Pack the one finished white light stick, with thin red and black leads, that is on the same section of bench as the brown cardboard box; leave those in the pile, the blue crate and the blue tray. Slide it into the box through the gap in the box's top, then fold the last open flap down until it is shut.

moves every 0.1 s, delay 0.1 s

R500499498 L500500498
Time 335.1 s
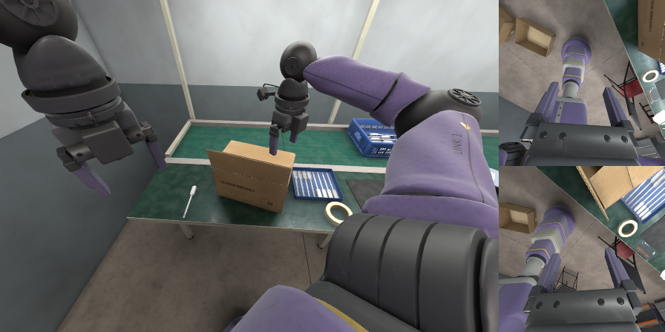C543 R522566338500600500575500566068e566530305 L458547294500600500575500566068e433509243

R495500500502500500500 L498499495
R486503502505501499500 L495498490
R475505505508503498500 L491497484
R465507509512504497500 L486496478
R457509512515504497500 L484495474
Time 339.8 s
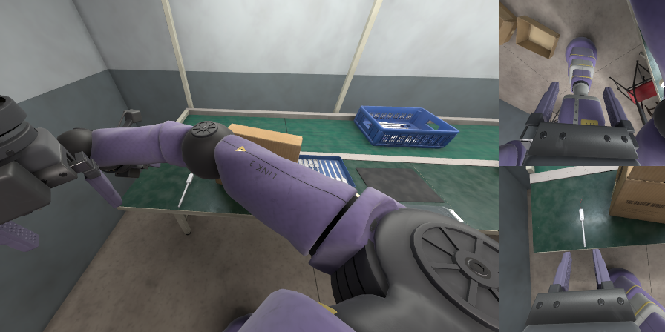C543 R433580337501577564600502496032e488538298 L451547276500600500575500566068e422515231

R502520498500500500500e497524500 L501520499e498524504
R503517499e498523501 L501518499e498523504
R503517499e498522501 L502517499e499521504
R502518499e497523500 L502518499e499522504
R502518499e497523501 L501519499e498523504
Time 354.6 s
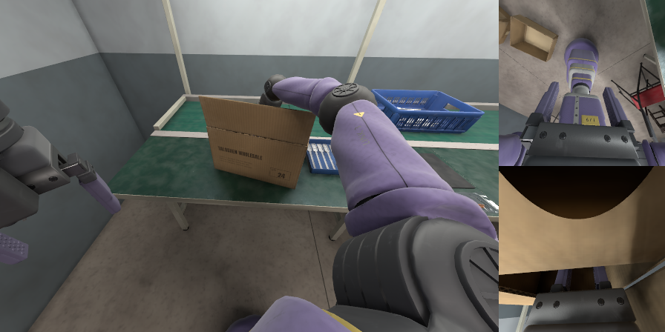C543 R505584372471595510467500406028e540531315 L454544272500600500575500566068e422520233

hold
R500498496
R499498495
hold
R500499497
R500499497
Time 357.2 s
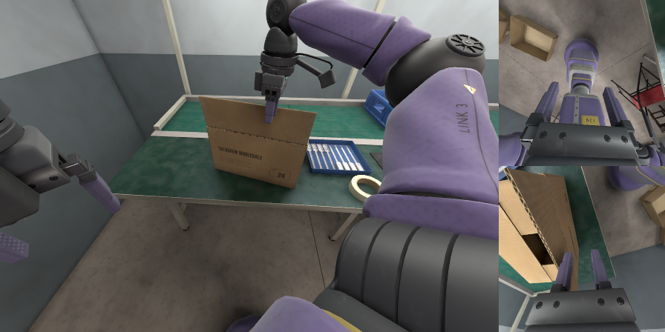C543 R513550346495600502466501406028e556517307 L453544273500600500575500566068e422520233

R506512536
R507518533
R508522525
R507524516
R505523509
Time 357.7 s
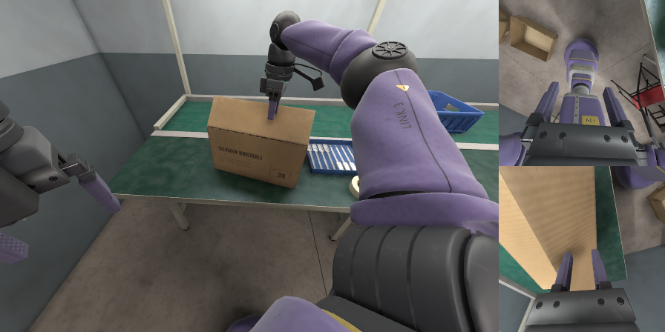C543 R518559364495600501466500406028e543519312 L453544272500600499575500566068e422520232

R503520504
R501516501500500500500
R500511499
R500507497
R501505497
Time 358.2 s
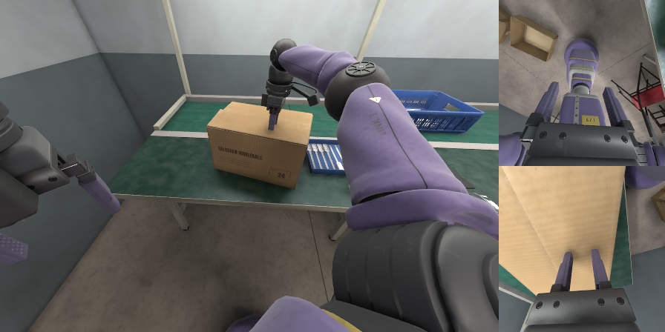C543 R519569368495600501466500406028e541524314 L453544272500600500575500566068e422520232

R500503497
R500501497
hold
hold
hold
R500494496500499500507
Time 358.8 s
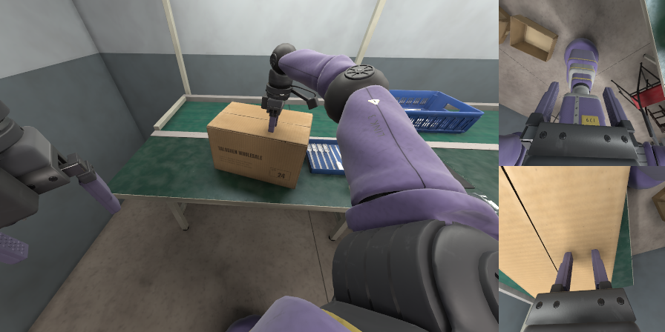C543 R519570368495600502466500406028e541525314 L453544272500600500575500566068e422520233

R500485496501499500522
R499473494
R498466490500500500521
R495466483
R493471477500500500506
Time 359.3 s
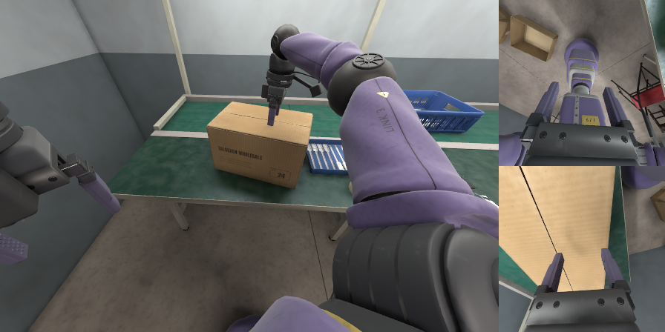C543 R518560367495600502467500406062e541521313 L453544272500600499575500566068e421520232

R494478477
R496485482
R498493490
R499498495
hold
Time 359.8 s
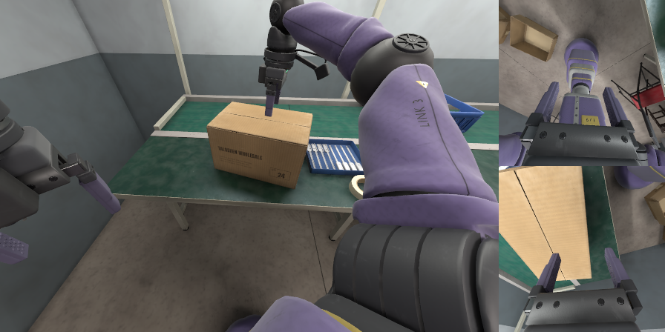C543 R516550359495600502467501406068e546516310 L453544272500600500575500566068e422520233

hold
hold
hold
R500500498
hold
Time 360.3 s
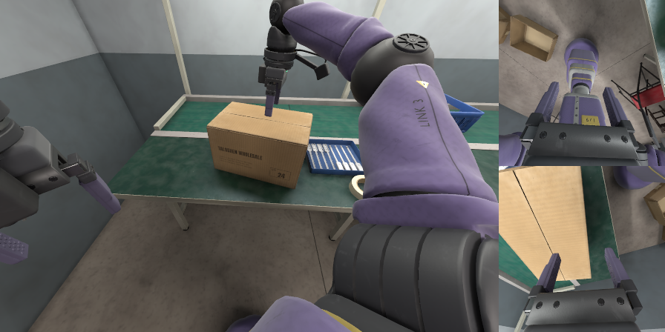C543 R516550359495600502467500406068e546516310 L453544272500600500575500566068e422520233

hold
hold
hold
hold
hold
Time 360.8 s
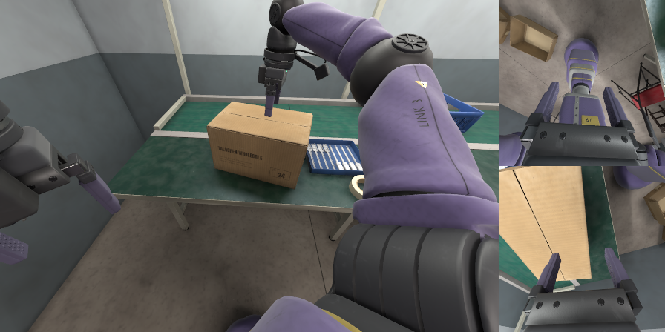C543 R516550359495600502467500406068e546516310 L453544272500600500575500566068e422520233

done
